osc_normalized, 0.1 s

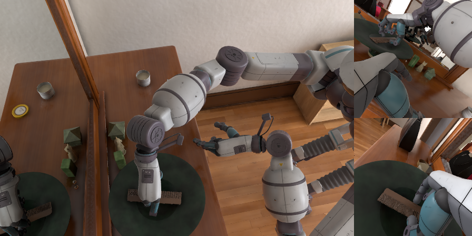R 917 170 98, 0 -1 -100, 24 97 0, 19, tips 25 30 134, 26 84 136, 8 56 79. L 688 -26 110, 45 -79 -42, -87 -50 0, 59, tips 21 -4 153, 21 -112 155, 9 -54 92. Camera 900 469 983, -11 -55 -83, -98 19 0

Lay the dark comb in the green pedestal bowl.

[-0.004, -0.002, -0.006, 0.000, 0.000, 0.000, 0.93, 0.000, 0.000, 0.000, 0.000, 0.000, 0.000, 0.000, 0.000, 0.000, 0.000, 0.000, 0.000, 0.000, 0.000, 0.000, 0.01, 0.000, 0.000, 0.000, 0.000, 0.000, 0.000, 0.000, 0.000, 0.000]
